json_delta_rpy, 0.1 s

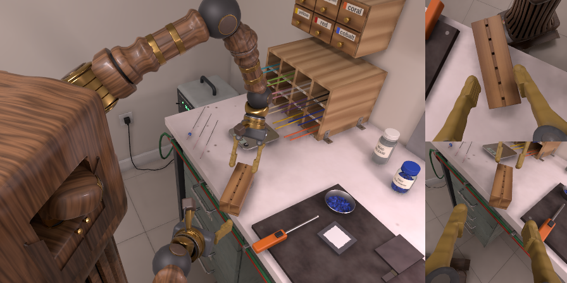R 325 194 115, 8 87 -49, 100 -9 0, 85. L 363 433 91, -5 -50 -86, -100 8 1, 53. Camera 459 -256 779, -21 73 -66, 96 28 1

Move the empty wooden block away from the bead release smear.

{"left": {"position": {"x": -0.1, "y": -3.6, "z": -11.4}, "rotation": {"roll": -0.3, "pitch": -0.4, "yaw": 0.0}, "grip": 0.85}}
